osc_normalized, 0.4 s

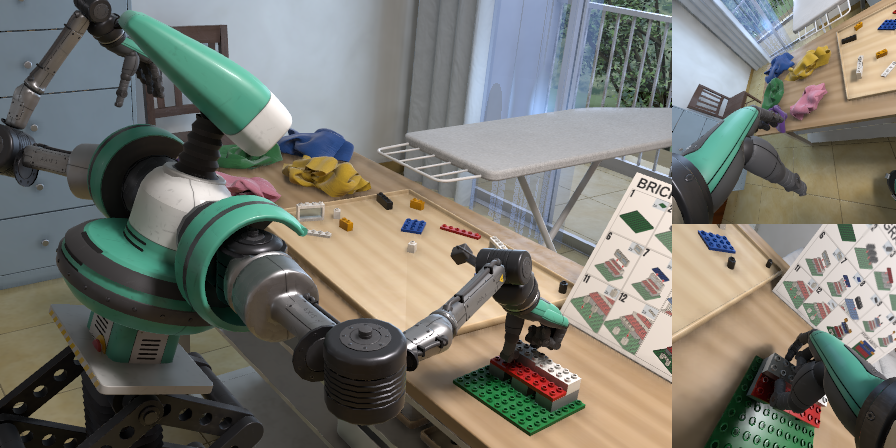R 507 -392 36, 0 0 -100, 100 6 0, 19, tips 17 22 107, 17 69 108, 6 44 63, -10 43 56, -22 42 51. L 196 471 289, -2 0 -100, -90 -43 2, 96, tips 15 12 123, 21 -106 124, 4 -106 125, -13 -107 122, -28 -104 102. Base. Camera -385 -1132 719, 52 76 -39, 84 -55 5

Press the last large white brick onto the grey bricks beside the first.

[0.000, 0.000, 0.000, 0.000, 0.000, 0.000, 0.51, -0.006, -0.004, -0.007, -0.002, 0.026, -0.005, 0.000, 0.000, 0.038, 0.001, -0.008, 0.020, 0.002, -0.007, 0.032, 0.000, 0.000, 0.000, 0.000, 0.000, 0.000, -1.00, 0.000, 0.000, 0.000, 0.000, 0.000, 0.000, 0.000, 0.000, 0.000, 0.000, 0.000, 0.000, 0.000, 0.000, 0.000, 0.000, 0.000, 0.000]
